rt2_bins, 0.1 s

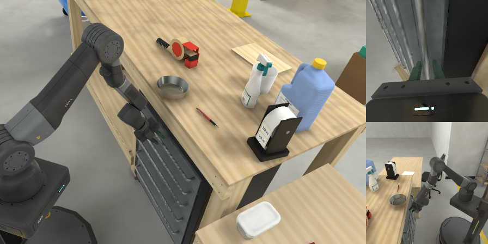R 417 476 81, 57 32 -75, 54 54 64, 29. Camera 618 -470 1097, -8 73 -67, 96 24 15

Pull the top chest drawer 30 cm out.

0 131 129 125 128 128 128 188
